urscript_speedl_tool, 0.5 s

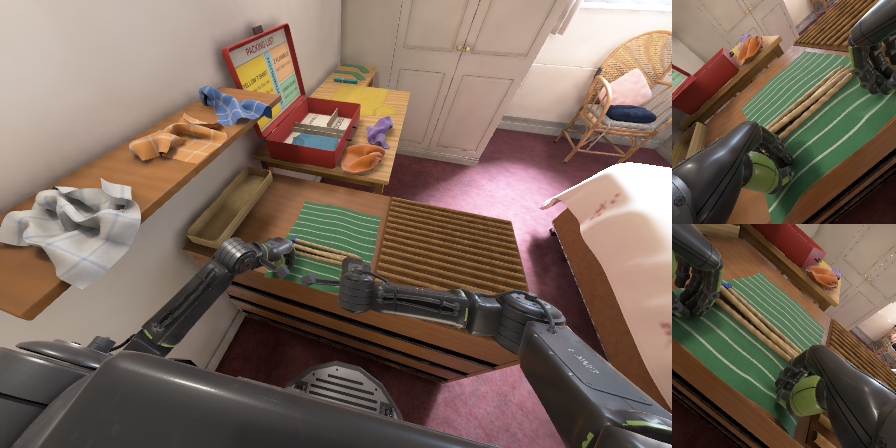R 30 612 289, -5 100 2, 16 -1 99, 0, tips 15 42 123, 21 55 125, 4 55 124, -12 53 122, -28 54 109. L -148 611 347, 5 100 -1, -43 2 -90, 2, tips 15 -39 124, 21 -57 125, 5 -56 125, -13 -57 122, -28 -59 109. Base. Head 12 50. Camera 1316, 0 77 64, 100 0 0

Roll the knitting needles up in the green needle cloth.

speedl(in_tool([0.004, -0.026, -0.001, 0.00, 0.00, 0.00]), a=5) # right
rq_move(254) # right
set_thumb([0.000, 0.004, -0.001]) # right
set_index([-0.002, -0.001, 0.002]) # right
set_middle([0.000, 0.000, 0.000]) # right
set_ring([0.000, 0.000, 0.000]) # right
set_little([0.000, 0.000, 0.000]) # right
speedl(in_tool([0.003, 0.026, 0.000, 0.00, 0.00, 0.00]), a=5) # left
rq_move(252) # left
set_thumb([-0.001, -0.012, -0.004]) # left
set_index([0.000, 0.004, -0.002]) # left
set_middle([-0.002, 0.003, -0.002]) # left
set_ring([0.000, 0.008, 0.000]) # left
set_little([-0.001, 0.010, 0.000]) # left
set_base([0.000, 0.000, 0.000])
set_head([0.00, 0.00])
